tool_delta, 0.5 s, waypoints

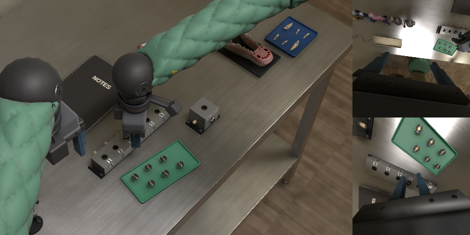R -50 1085 756, 0 100 0, -3 0 -100, 28. L -178 841 515, 0 100 0, 72 0 70, 110. Camera 1147, 3 80 60, 100 -4 0

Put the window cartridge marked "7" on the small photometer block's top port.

R513508502500500382500 L500500500
